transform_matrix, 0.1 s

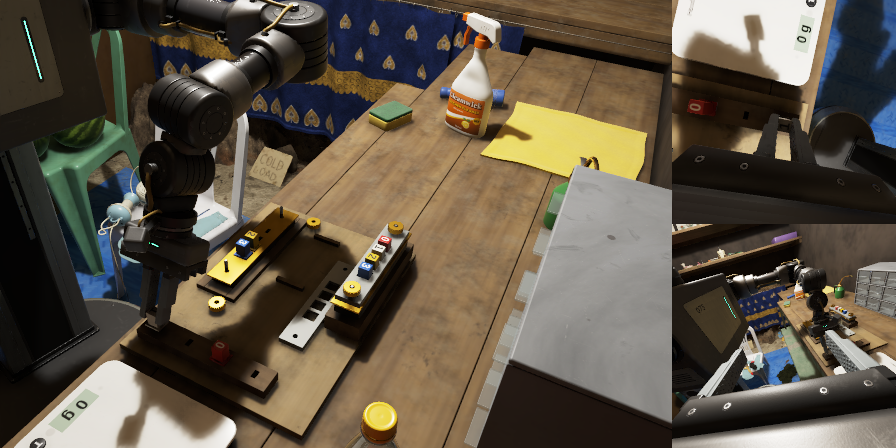R 365 -262 331, -4 98 -20, 100 3 -2, 110. L 502 -4 60, 10 -39 -91, -97 -24 0, 17. Camera 1031 -273 655, -49 62 -61, 76 65 5
right matrix: 0.009 0.999 -0.037 0.365 0.197 0.034 0.980 -0.262 0.980 -0.016 -0.196 0.331; gripper: 0.110
left matrix: 0.215 -0.972 0.096 0.502 -0.888 -0.235 -0.394 -0.004 0.406 0.000 -0.914 0.060; gripper: 0.017

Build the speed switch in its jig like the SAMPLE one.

right matrix: 0.009 0.999 -0.036 0.364 0.197 0.034 0.980 -0.262 0.980 -0.016 -0.196 0.332
left matrix: 0.215 -0.972 0.096 0.500 -0.889 -0.235 -0.393 0.004 0.405 -0.001 -0.914 0.090; gripper: 0.000
